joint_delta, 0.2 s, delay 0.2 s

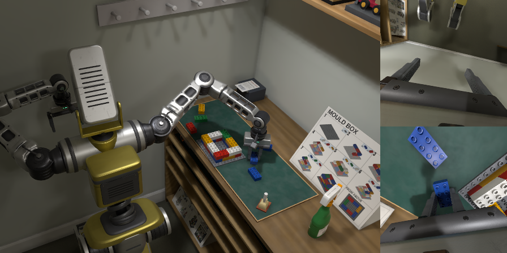R joints 119 58 83 94 76 71 64, -57 -636 34, 0 0 -100, 57 82 0, 31. L joints 108 31 -83 116 -69 97 -92, 333 73 175, 0 0 -100, 0 100 0, 110. Torso joints 241. Base. Camera -1031 236 1216, 68 -38 -63, -46 -89 3

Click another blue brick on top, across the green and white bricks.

R493430423530479588585469 L500500500500500500499500 B500500500
